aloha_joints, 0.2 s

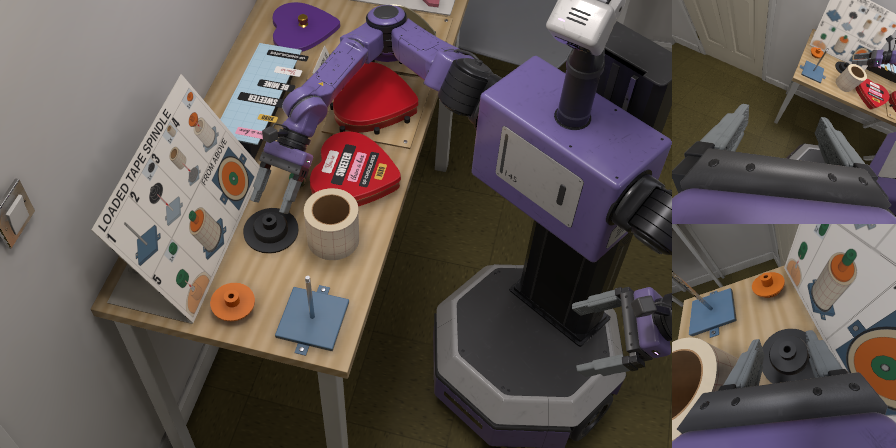R joints 121 107 62 125 70 50 -13, 506 -385 84, 75 28 -60, 35 -94 0, 60. L joints 146 95 76 115 96 96 -41, 421 322 307, 51 -61 -61, -72 -69 10, 94. Torso joints 601. Base. Camera 1134 616 1524, -38 -48 -79, -74 67 -4
[2.545, 1.661, 1.332, 2.010, 1.684, 1.674, -0.711, 1.00, 2.109, 1.859, 1.084, 2.187, 1.230, 0.881, -0.223, 0.64, 0.601, 0.000, 0.000, 0.000]

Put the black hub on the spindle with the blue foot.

[2.545, 1.661, 1.332, 2.010, 1.684, 1.674, -0.711, 1.00, 2.106, 1.854, 1.074, 2.183, 1.228, 0.866, -0.216, 0.64, 0.601, 0.000, 0.000, 0.000]
